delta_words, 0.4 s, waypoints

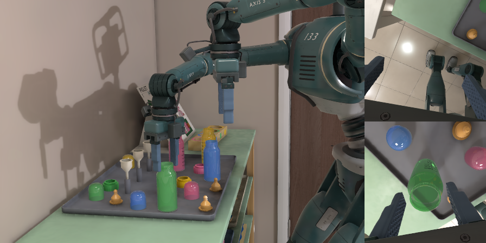R -54 337 1188, -1 100 0, 64 1 77, 58. L 91 175 1012, 0 100 0, 0 0 100, 110. Base. Camera 468, -1 19 98, 100 3 0

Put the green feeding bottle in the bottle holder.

R right 0 close 24 L right 0 B500500500
